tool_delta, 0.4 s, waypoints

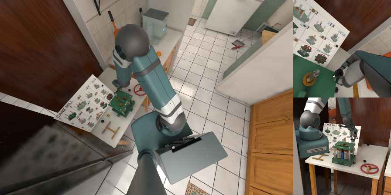R -239 721 433, -2 100 1, -72 -2 69, 12, tips 15 27 124, 16 63 126, 7 45 63. Base. Camera 929, 0 90 44, 100 0 0

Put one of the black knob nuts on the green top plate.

R499501506500500500488t502513497i502487496m500500500 B501500500
